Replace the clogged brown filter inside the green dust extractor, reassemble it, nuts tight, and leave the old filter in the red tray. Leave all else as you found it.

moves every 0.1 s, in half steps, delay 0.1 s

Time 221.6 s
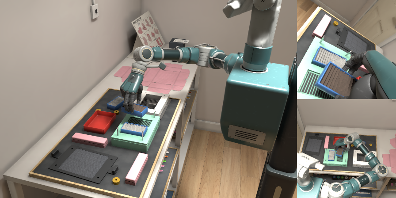C529 R485651516500600500445500417049t515515624i524579625m507579625r490543556l478542551e570613568

R437502512500564500500
R436512511501566501500
R436520511501566501500
R436524511501566501500
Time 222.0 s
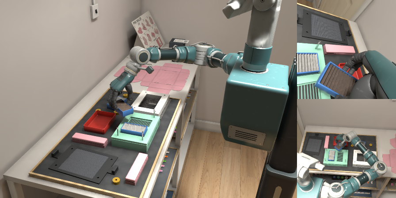C529 R471653520501600500412500453049t515515624i524579625m507579625r490543556l478542551e565612566

R437528512501566501500
R439526511501564501500
R445528511501560501500
R450528508501552501500
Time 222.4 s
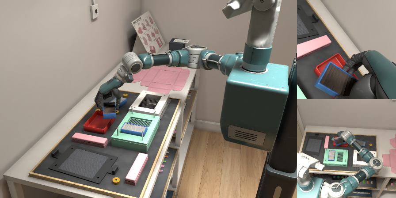C529 R457659523500600500400500498049t515515624i524579625m507579625r490543556l478542551e555614561

R460526507501542501500
R469524505501534501500e468508478
R480520502501524501500
R487514501503516500500
